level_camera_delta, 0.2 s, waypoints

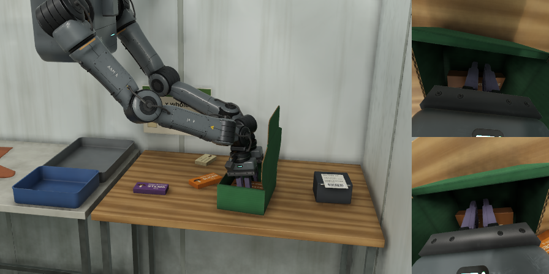R 141 725 1527, 15 99 -9, -94 17 29, 16. L 176 724 1643, 17 99 -2, 94 -17 -29, 15. Base. Camera 766, 0 32 95, 100 -1 0

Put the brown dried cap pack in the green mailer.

R502514504501500499499 L499514496499501500500 B500500500
